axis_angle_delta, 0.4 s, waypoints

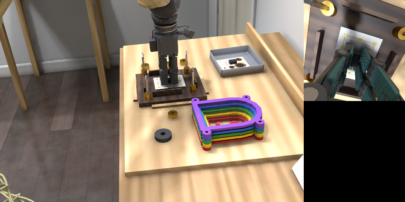R 722 -193 58, 0 0 -100, -34 -94 0, 15. Camera 277 -1131 640, 32 78 -54, 90 -42 -8

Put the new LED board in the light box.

rotation: -0.45 0.85 0.27 0.4; gripper: 3.6
